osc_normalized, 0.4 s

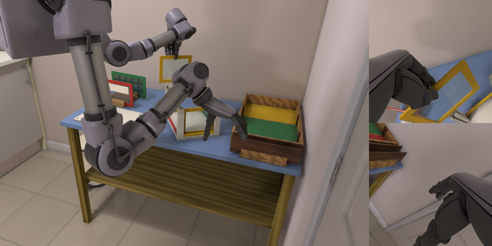R 420 -296 225, -2 -20 -98, 80 -59 11, 96, tips 15 -12 123, 26 105 124, 5 106 125, -16 106 122, -40 102 103. L 653 275 321, 3 6 -100, -52 -85 -6, 0, tips 15 -41 124, 21 -55 126, 5 -53 125, -11 -50 121, -29 -50 109. Base. Camera -174 -818 673, 56 68 -46, 78 -62 4

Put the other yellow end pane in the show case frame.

[0.000, 0.000, 0.000, 0.000, 0.000, 0.000, -1.00, 0.000, 0.000, 0.000, 0.000, 0.000, 0.000, 0.000, 0.000, 0.000, 0.000, 0.000, 0.000, 0.000, 0.000, 0.000, 0.000, 0.000, 0.000, 0.000, 0.000, 0.000, 1.00, 0.000, 0.000, 0.000, 0.000, 0.000, 0.000, 0.000, 0.000, 0.000, 0.000, 0.000, 0.000, 0.000, 0.000, 0.000, 0.204, -0.047, 0.000]
